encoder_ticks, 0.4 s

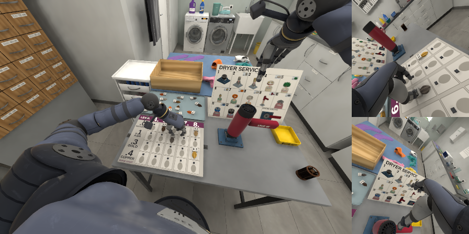R joints 99 18 -68 81 -118 97 -124, 619 -48 343, 0 0 -100, 100 0 0, 96, tips 15 -12 123, 21 106 124, 4 106 125, -13 107 122, -28 104 102. L joints 24 58 -33 121 82 -65 -30, 413 183 42, 2 -5 -100, -31 95 -6, 18, tips 15 -24 124, 15 -70 125, 6 -44 74, -10 -40 66, -22 -39 60. Torso joints 661. Base. Head 27 49. Camera 115 35 550, 59 30 -75, 46 -89 0
3175,2250,1275,2965,700,3153,635,96,15,-12,123,21,106,124,4,106,125,-13,107,122,-28,104,102,2324,2705,1675,3425,2977,1305,1707,18,15,-24,124,15,-70,125,6,-44,74,-10,-40,66,-22,-39,60,661,0,0,2048,2361,2603

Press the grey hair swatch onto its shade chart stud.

3177,2248,1276,2960,701,3154,633,96,15,-12,123,21,106,124,4,106,125,-13,107,122,-28,104,102,2314,2709,1678,3427,2984,1316,1700,19,15,-23,125,15,-70,125,6,-44,75,-10,-40,65,-22,-39,60,660,0,0,2048,2361,2602
